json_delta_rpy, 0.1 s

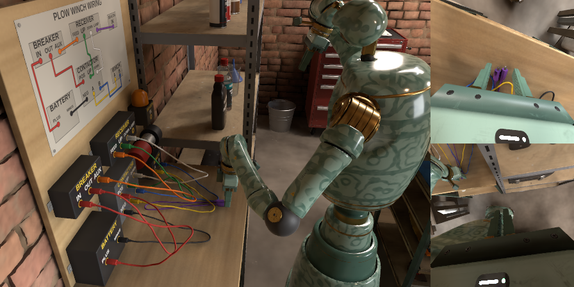R 263 -105 418, 32 12 -94, 35 -94 0, 6. L 408 241 29, 8 3 -100, -37 93 0, 46. Base. Camera 64 1118 794, 35 -79 -50, -92 -40 0

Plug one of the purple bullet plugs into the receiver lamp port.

{"right": {"grip": 0.07}, "left": {"position": {"x": 4.2, "y": 1.3, "z": -4.0}}}
